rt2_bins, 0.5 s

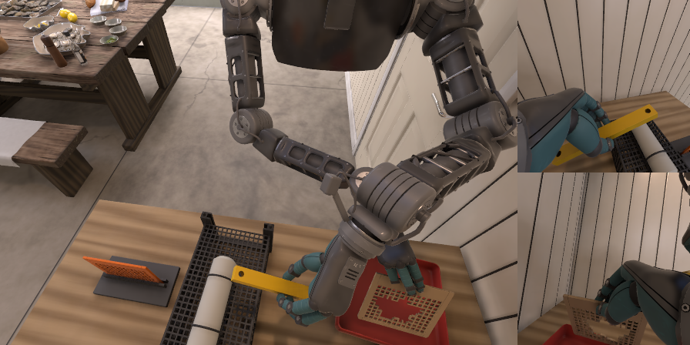R 614 205 164, 54 49 -68, 81 -10 57, 0, tips 16 40 123, 24 53 125, 6 53 124, -10 43 56. L 687 -51 272, -3 -56 -83, -100 0 4, 19, tips 15 -30 124, 24 -64 125, 6 -64 125, -11 -42 57. Base. Camera 802 -76 728, -60 -11 -79, -16 99 -1

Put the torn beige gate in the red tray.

0 128 128 99 128 128 128 255 126 125 134 129 130 130 128 130 130 128 128 128 128 128 128 128 128 128 245 128 128 128 128 128 128 128 128 128 128 128 128 128 128 128
